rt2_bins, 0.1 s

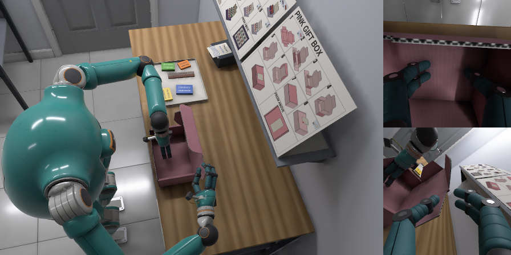R 490 -167 1047, 17 99 -3, 54 -7 84, 25, tips 0 -22 145, 12 20 147, -12 21 146. L 389 48 841, 10 -2 -99, 1 100 -2, 59, tips 0 39 146, 12 -37 147, -12 -37 146. Base. Camera 282 -591 2120, 16 49 -86, 97 -21 7

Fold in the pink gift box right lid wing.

0 128 117 128 131 143 131 202 128 128 128 128 128 128 128 128 128 128 128 128 128 128 128 117 128 128 128 128 128 128 128 128 128 128 128 128
